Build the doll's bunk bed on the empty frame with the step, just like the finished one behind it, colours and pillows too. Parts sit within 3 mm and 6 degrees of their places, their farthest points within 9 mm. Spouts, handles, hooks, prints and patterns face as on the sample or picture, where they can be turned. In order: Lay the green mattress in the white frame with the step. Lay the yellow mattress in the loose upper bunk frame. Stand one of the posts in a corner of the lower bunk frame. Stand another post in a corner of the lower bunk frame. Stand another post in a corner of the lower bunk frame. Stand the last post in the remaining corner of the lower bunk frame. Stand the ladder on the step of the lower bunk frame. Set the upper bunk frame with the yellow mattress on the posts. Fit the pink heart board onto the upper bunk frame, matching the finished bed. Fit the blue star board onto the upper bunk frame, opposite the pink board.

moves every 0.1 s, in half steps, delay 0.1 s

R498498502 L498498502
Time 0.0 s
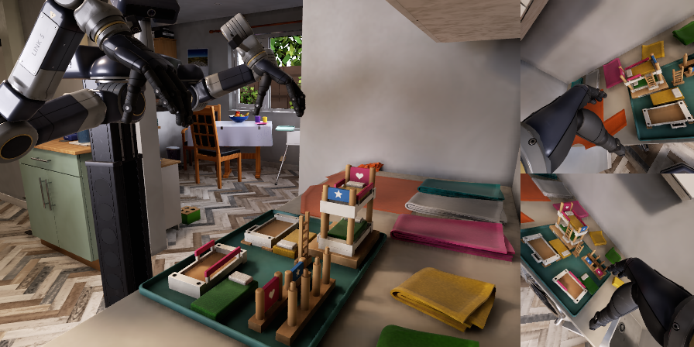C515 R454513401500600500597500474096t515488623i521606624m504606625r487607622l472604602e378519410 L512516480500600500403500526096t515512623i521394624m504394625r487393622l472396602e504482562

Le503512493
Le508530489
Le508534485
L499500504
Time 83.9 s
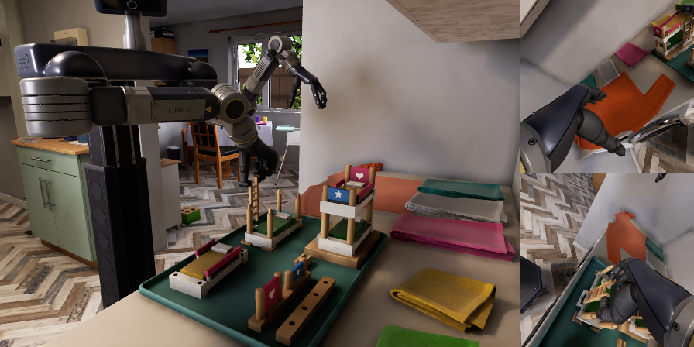C515 R496560453500600500555500584018t517524607i517568608m506545562r489542556l478542551e420507386 L541515558500600500416500555096t515512623i521394624m504394625r487393622l472396602e482520611

hold
R498506498
R498514498
R498518498
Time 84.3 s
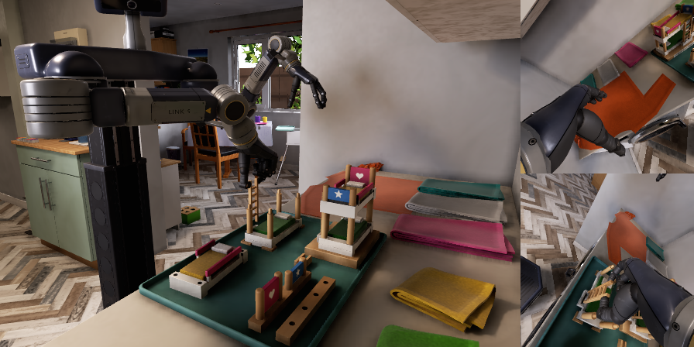C515 R496561453500600500555500584018t517524607i517568608m506545562r489542556l478542551e420507386 L540515558500600500416500555096t515512623i521394624m504394625r487393622l472396602e482520611

R498518498498500500500
R498518498
R498516500
R498514500
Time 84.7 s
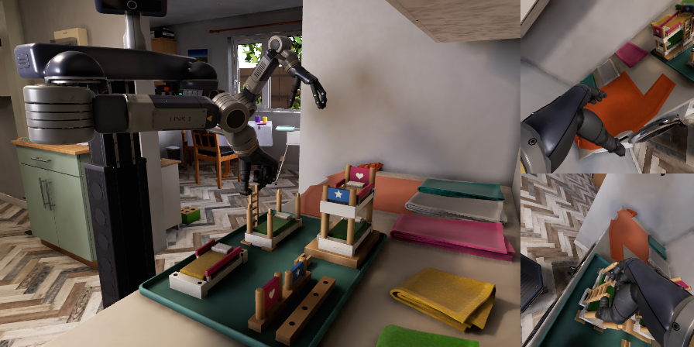C515 R496565453500600499555501584018t517524607i517568608m506545562r489542556l478542551e420510386 L541515558500600500416500555096t515512623i521394624m504394625r487393622l472396602e482520611

R496512501
R496508499
hold
hold
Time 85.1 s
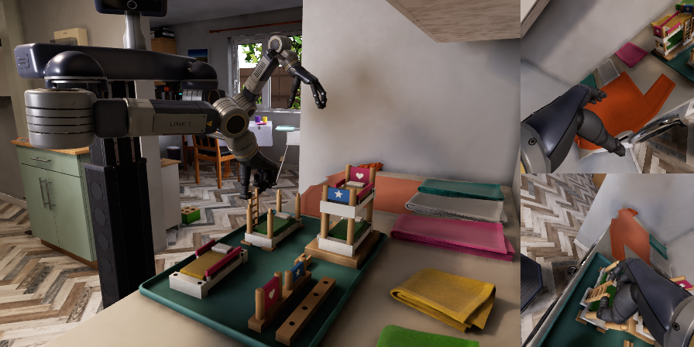C515 R496567453500600499555501584018t517524607i517568608m506545562r489542556l478542551e420511386 L540515558500600500416500555096t515512623i521394624m504394625r487393622l472396602e482520611

hold
R498500500t500501499i500497499
R498498500t500500501i500499500
Rt500498500i500501500
Rt500497500i500503500
Rt500496500i500504500
R496496499t499496500i499504500
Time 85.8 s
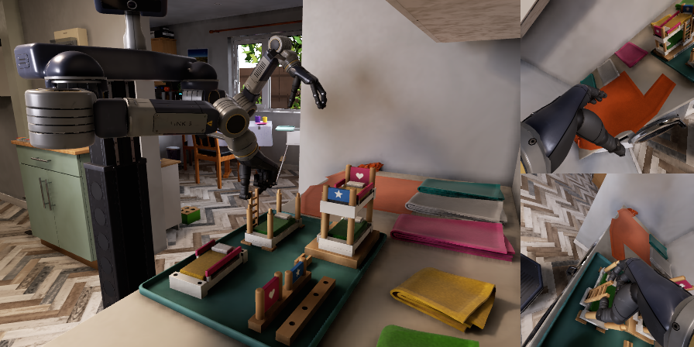C515 R496567453500600499555501584022t517521607i517571608m506545562r489542556l478542551e420511386 L540515558500600500416500555096t515512623i521394624m504394625r487393622l472396602e482520611

R496486499t499498500i499503500m500499505r500498503l500500502e500488500
R496474499500502500500m500499506r500498506l500499503e498482498
R493462491500510500500t500501500m500500506r501498506l501497504e487476496 Le500500500
R489458482502518500500m500500506r500500503l501498505e474472492
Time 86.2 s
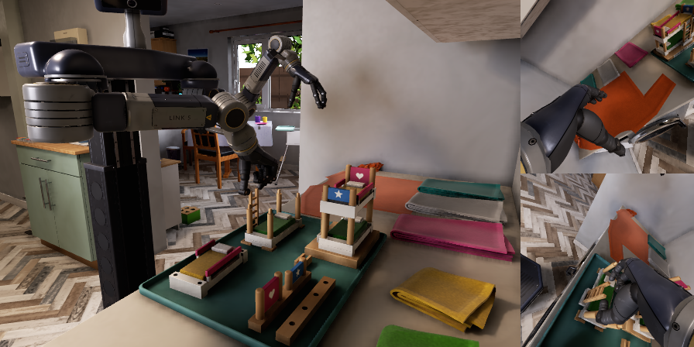C515 R496563452500600499556501583026t516518607i516574608m506544568r490540560l478541554e420509386 L541515558500600500416500555096t515512623i521394624m504394625r487393622l472396602e482519611

R485470470502528500500m500500505r500500502l500500503e460470488
R480488465500534500500m500500504r500500502l500501503e458470490
R480500463500536500500r500500502l500500502
R480506465500538500500r500500502
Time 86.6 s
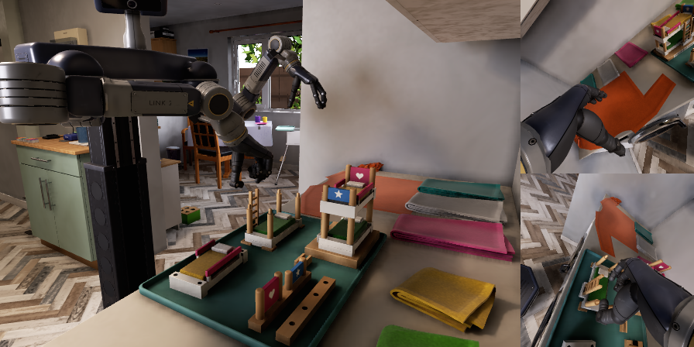C515 R493558446500600499573501568025t516519607i516574608m506544574r490540564l478540558e412502384 L540515558500600500416500555096t515512623i521394624m504394625r487393622l472396602e482520612

R480510465500538500500r500500502
R482510464500536498500l501500501e461470498
R480510465500536500500
R480510465500536500500e469490499
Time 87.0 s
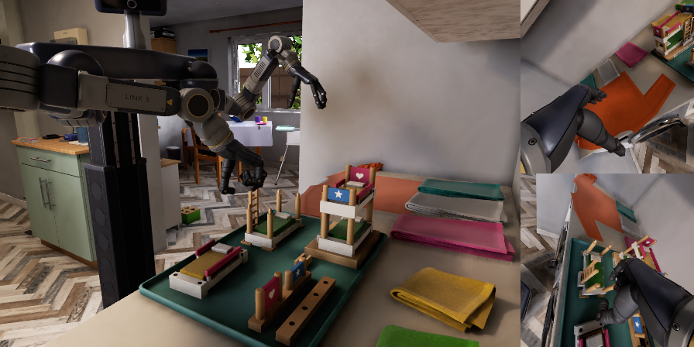C515 R489560437500600500590500544025t516519607i516574608m506544574r490540566l479539560e403496383 L540515558500600500416500555096t515512623i521394624m504394625r487393622l472396602e482520612

R481510467500538500500e469510495
R481512467500538500500
R482510464500536500500
R482510464500536500500
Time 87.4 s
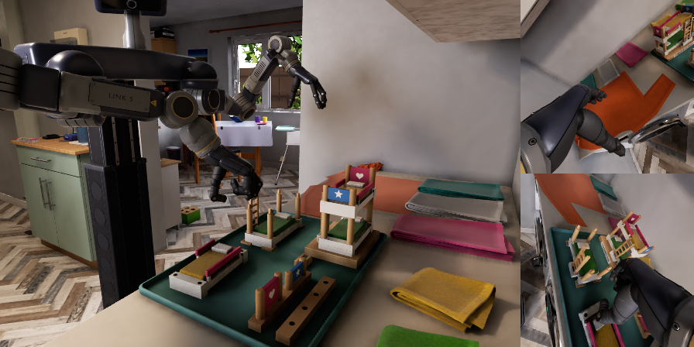C515 R486563430500600500599500517025t516519607i516574608m506544574r490540566l479539560e396496383 L540515558500600500416500555096t515512623i521394624m504394625r487393622l472396602e482520612

R481510467500538500500
R480510465500538500500
R480512465498538500500
R480512465498538500500e489504498
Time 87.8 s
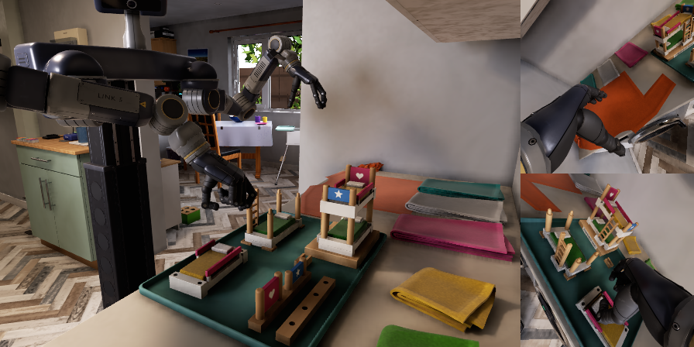C515 R482565422500600500599500488025t516519607i516574608m506544574r490540566l479539560e391496382 L540515558500600500416500555096t515512623i521394624m504394625r487393622l472396602e482520611

R482512466500536500500e494506499
R482514466500536500500e493512497
R480520465500534500500e491516497
R480526465500530500500e491520497
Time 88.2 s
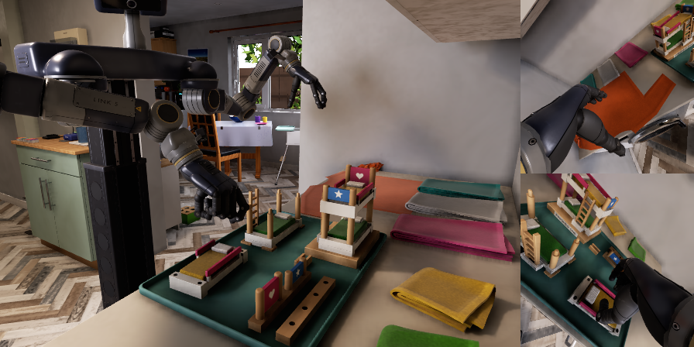C515 R478569414500600500592500461025t516519607i516574608m506544574r490540566l479539560e389498382 L540515558500600500416500555096t515512623i521394624m504394625r487393622l472396602e482519611

R486526476498518500500e495520497
R492524489e497516496
R496514499e504508499
R498504500500500500500
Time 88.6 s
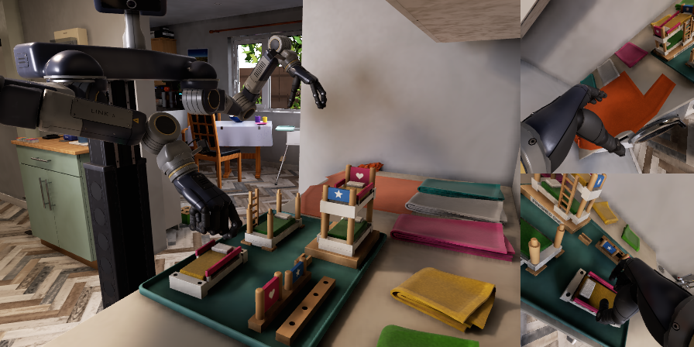C515 R476574409500600499587500451025t516519607i516574608m506544574r490540566l479539560e388502382 L540515558500600500416500555096t515512623i521394624m504394625r487393622l472396602e482519612

hold
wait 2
Rt500498503i500503505m500500504
Rt501491512i501513514m499505523
Rt502480517i503523516m498528544
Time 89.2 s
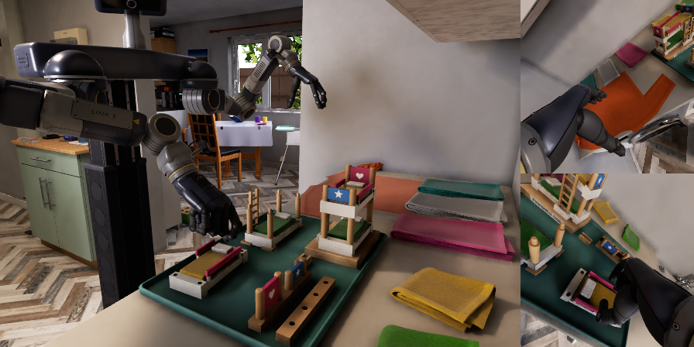C515 R476574409500600499587500451028t516518609i516577612m506543577r490540566l479539560e388502382 L540515558500600500416500555096t515512623i521394624m504394625r487393622l472396602e482520612

Rt499474512i505524509m498551543
Rt499479503i505512502m499554524
Rt498489499i505506499m503532505
Rm502515500
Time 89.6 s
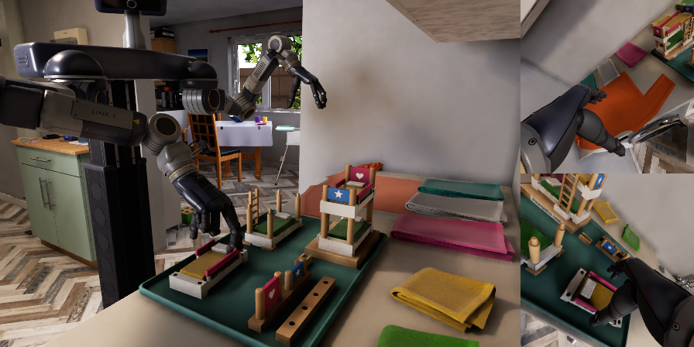C515 R476574409500600499587500451095t517490624i521603625m504597626r490540566l479539560e388502382 L540515558500600500416500555096t515512623i521394624m504394625r487393622l472396602e482519611

Rm502506500
Ri500499500m501499500
R498504500t500504501i500491501m500496500
R498510500t500509501m500495500
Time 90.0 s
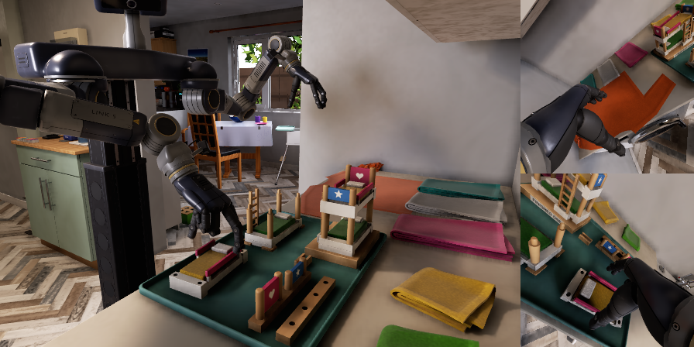C515 R476575409500600499587500451096t515488623i524604625m507604625r490540566l479539560e388502382 L540515558500600500416500555096t515512623i521394624m504394625r487393622l472396602e482519612

R498518500i500493501m500495500
R498524500t499506500i500495500m500495500
R498524500t499505500i500495500m500495500
R498518500t500506500i500496500m500495500
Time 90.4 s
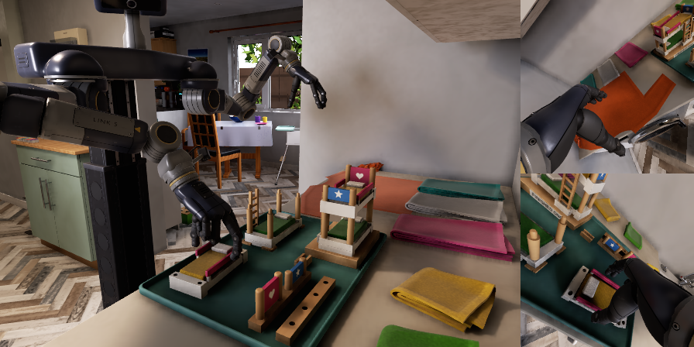C515 R476579409500600499587500451082t515498624i524593626m506597625r490540566l479539560e389505381 L540515558500600500416500555096t515512623i521394624m504394625r487393622l472396602e482519611

R498510500t500506500i500495500m500495500
Rt500505500i500495500m500495500
R498500500t500501500i500496500m500495500
Ri500501500m500495500
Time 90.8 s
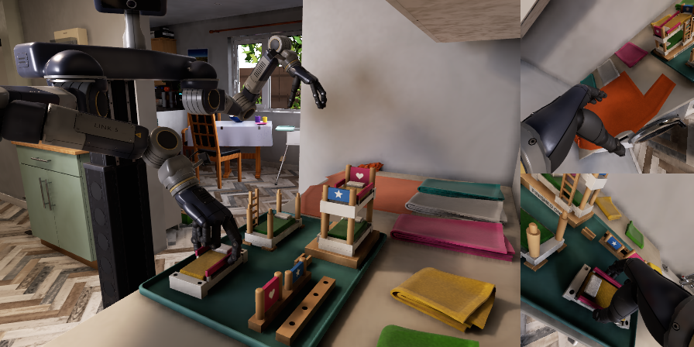C515 R476581409500600499587500451072t515503624i524589625m506591625r490540566l479539560e389508381 L540515558500600500416500555096t515512623i521394624m504394625r487393622l472396602e482519612

Rm500495500
Rt500508501i500497500m500498500
Rt501520500i500490500m500493499r500500498l500500498
Rt501530498i499486500m500488498r500500497
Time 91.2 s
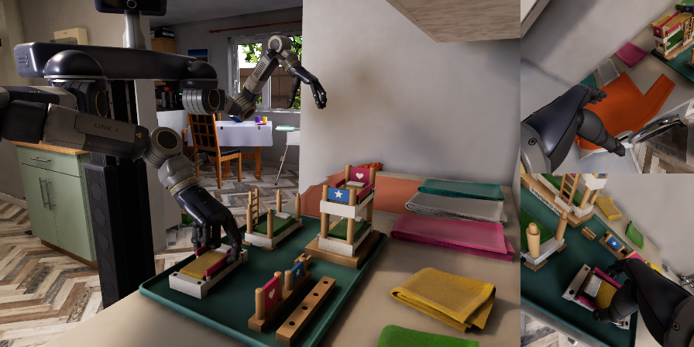C515 R476581409500600499587500451071t515503624i524589625m506589625r490540566l479539560e389508381 L540515558500600500416500555096t515512623i521394624m504394625r487393622l472396602e482520612

Rt501531497i499485500m500485498r500500497l501500497
Ri499484499r500500497
Rr500500497l501500498
R498492500t502531496r500500497l500500498
R498480500r500500497l500500498
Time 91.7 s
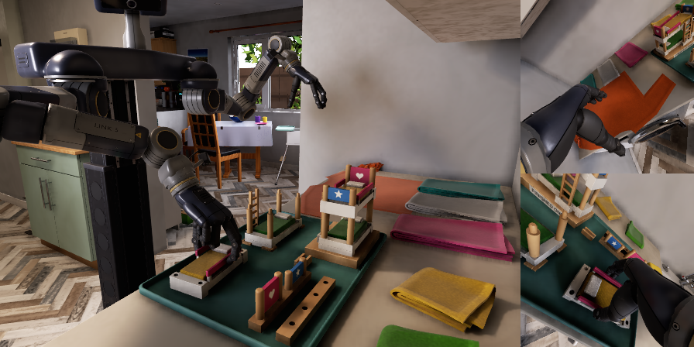C515 R476581409500600499587500451068t514505625i524588625m507588625r490540562l479539556e389508381 L540515558500600500416500555096t515512623i521394624m504394625r487393622l472396602e482520611

R498456502e496462501
R501430504t503531496r500501497l500501498e499448504
R506410511500502498500
R514402522e513472504
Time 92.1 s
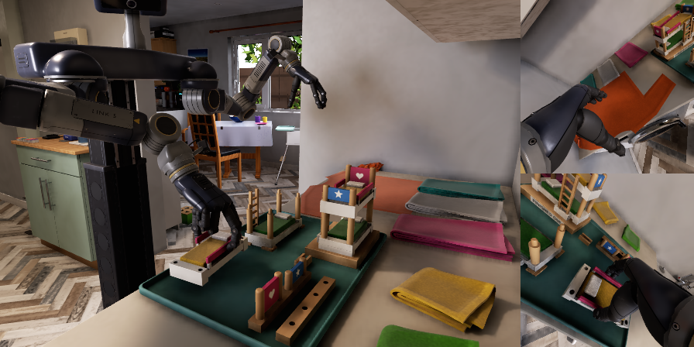C515 R477572410500600499587500451068t515505624i524588625m507588625r490540559l479540554e388501382 L540515558500600500416500555096t515512623i521394624m504394625r487393622l472396602e482519612

R526408536500502500500r500501499l500501498e538498498
R538420551e573502501
R549440565500504502500e599482509
R557458576r499501499e613472521
